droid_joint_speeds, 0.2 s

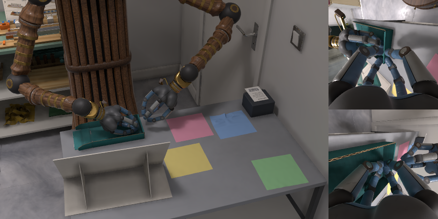R joints 76 28 -112 111 67 -64 -10, 478 75 23, -2 80 -60, 70 44 57, 0, tips 0 -8 179, 10 1 179, -1 9 179, -10 0 180. L joints 77 70 -121 121 94 -42 -12, 479 139 75, 2 -72 -69, -72 47 -51, 17, tips 0 20 179, 18 6 178, -3 -17 178, -20 0 179. Torso joints 349. Base. Camera 1927 -187 1296, -75 21 -62, 28 96 -1

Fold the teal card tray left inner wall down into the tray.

[-0.04, 0.07, 0.07, 0.16, -0.05, -0.11, 0.17, 1.00, 0.000, 0.000, 0.000, 0.000, 0.000, 0.000, 0.000, 0.000, 0.000, 0.000, 0.000, 0.000, 0.01, 0.00, 0.00, 0.00, -0.01, 0.00, 0.00, 0.90, 0.000, 0.000, 0.000, 0.000, -0.019, 0.002, 0.005, -0.002, 0.001, 0.000, 0.000, 0.000, 0.002, 0.000, 0.000, 0.00]
